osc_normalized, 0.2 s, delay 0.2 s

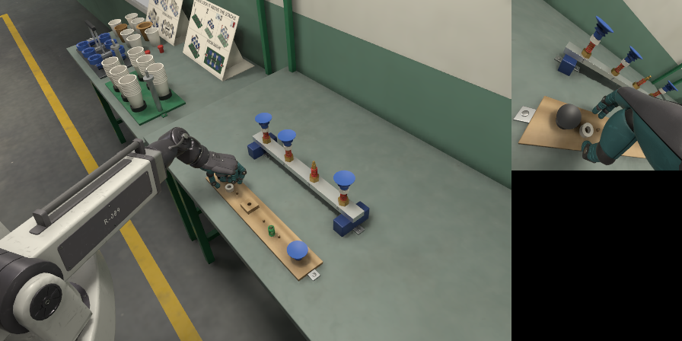R 475 381 46, 0 0 -100, 100 -8 0, 51, tips 15 14 122, 24 80 123, 6 80 123, -8 31 78, -18 32 70. Base. Camera 396 -449 862, 14 71 -69, 94 -32 -13

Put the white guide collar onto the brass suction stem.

[-0.004, -0.004, -0.035, 0.000, 0.000, 0.000, 0.41, 0.000, 0.016, 0.000, 0.000, -0.004, 0.000, 0.000, -0.006, 0.000, 0.000, 0.000, 0.000, 0.000, 0.000, 0.000, 0.000, 0.000, 0.000]
